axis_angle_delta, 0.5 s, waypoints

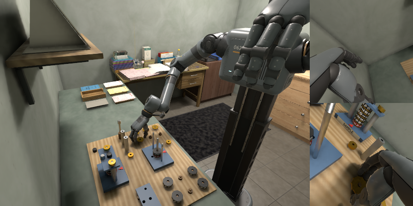R 489 -338 30, 0 1 -100, 100 -4 0, 46, tips 17 15 124, 26 77 124, 6 78 124, -13 40 66. L 580 181 586, 0 0 -100, -100 -1 0, 96, tips 17 13 122, 29 -106 123, 6 -107 125, -18 -107 121. Base. Camera 918 281 674, -57 -66 -48, -76 65 1

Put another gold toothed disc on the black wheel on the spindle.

right position: 0.0 0.0 -0.2; rotation: -0.01 -0.07 -1.00 0.9; gripper: 3.6; thumb: 0.0 0.2 0.0; index: 0.0 -0.8 0.0; middle: 0.0 -0.3 0.0; ring: 0.0 0.0 -0.1
left position: 0.0 0.0 0.0
base: 0.0 0.0 0.0
